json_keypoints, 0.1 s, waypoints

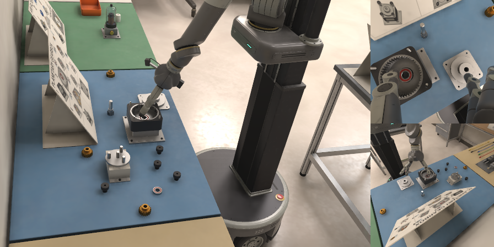R 530 47 97, 33 -25 -91, -61 -80 0, 152, tips 0 -93 176, 30 125 157, 0 90 178, -30 125 157. Base. Camera 1038 1364 1044, -37 -72 -59, -92 37 12
{"arm": {"points": [490.6, 76.5, 206.2, 582.0, 115.4, 96.8, 477.5, -21.7, 96.6], "thumb": [0.0, -92.7, 176.1], "index": [30.3, 124.7, 156.9], "middle": [0.0, 90.4, 178.2], "ring": [-30.3, 124.6, 157.1]}, "base": [0.0, 0.0, 0.000]}

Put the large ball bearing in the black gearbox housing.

{"arm": {"points": [490.5, 76.5, 200.3, 581.9, 115.3, 90.9, 477.4, -21.7, 90.7], "thumb": [0.0, -91.8, 176.5], "index": [30.3, 124.7, 157.0], "middle": [0.0, 89.5, 178.7], "ring": [-30.3, 123.0, 157.9]}}
